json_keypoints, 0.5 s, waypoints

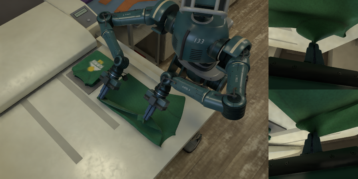R 543 -197 955, 74 -2 -67, 1 100 -1, 3. L 490 76 997, 70 1 -71, -1 100 0, 3. Base. Camera 928 500 2040, -39 -45 -80, -71 71 -5
{"right": {"points": [453.2, -194.7, 1034.8, 542.3, -208.8, 954.8, 542.7, -185.4, 954.5]}, "left": {"points": [405.8, 75.5, 1082.7, 489.9, 88.0, 997.3, 490.2, 64.9, 997.3]}, "base": [0.0, 0.0, 0.000]}

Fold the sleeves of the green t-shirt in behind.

{"right": {"points": [466.9, -193.2, 1032.0, 563.9, -206.7, 961.8, 564.2, -185.5, 961.4]}, "left": {"points": [451.3, 75.2, 1097.0, 542.0, 86.2, 1018.6, 542.2, 66.2, 1018.6]}}
